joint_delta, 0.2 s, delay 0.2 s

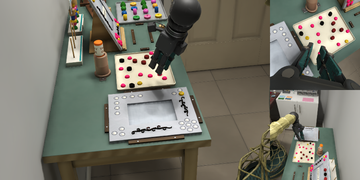R joints 124 21 76 124 96 87 -53, 564 44 900, 36 -20 -91, -48 -88 0, 23. Torso joints 423. Camera 409 1018 1510, 20 -79 -58, -98 -20 -6

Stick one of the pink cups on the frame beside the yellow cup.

R482551462487446479421500
